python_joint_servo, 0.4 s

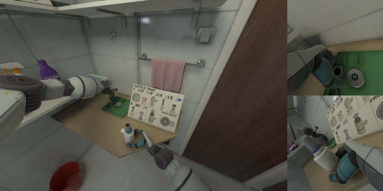R joints 33 24 -44 109 -142 22 -115, 572 155 26, -3 95 -30, 100 3 0, 58, tips 22 19 153, 31 96 155, 7 98 155. L joints 114 42 -119 61 70 -37 60, 952 445 50, 0 -1 -100, -94 -34 0, 65, tips 21 -15 153, 33 -100 155, 9 -100 155. Torso joints 462. Base. Camera 212 12 658, 81 11 -57, 14 -99 0
right.servo_j([0.580, 0.419, -0.767, 1.910, -2.487, 0.390, -2.014])
right.gripper.move(0.058)
right.move_thumb(0.022, 0.019, 0.153)
right.move_index(0.031, 0.096, 0.155)
right.move_middle(0.007, 0.098, 0.155)
left.servo_j([1.987, 0.730, -2.078, 1.071, 1.221, -0.654, 1.039])
left.gripper.move(0.065)
left.move_thumb(0.021, -0.015, 0.153)
left.move_index(0.033, -0.100, 0.155)
left.move_middle(0.009, -0.100, 0.155)
torso.move(0.462)
base.move(0.000, 0.000, 0.000)

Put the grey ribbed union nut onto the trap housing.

right.servo_j([0.580, 0.419, -0.768, 1.908, -2.486, 0.384, -2.017])
right.gripper.move(0.043)
right.move_thumb(0.022, 0.055, 0.144)
right.move_index(0.030, 0.073, 0.150)
right.move_middle(0.006, 0.085, 0.152)
left.servo_j([1.961, 0.721, -2.077, 1.060, 1.180, -0.637, 1.074])
left.move_index(0.033, -0.100, 0.154)
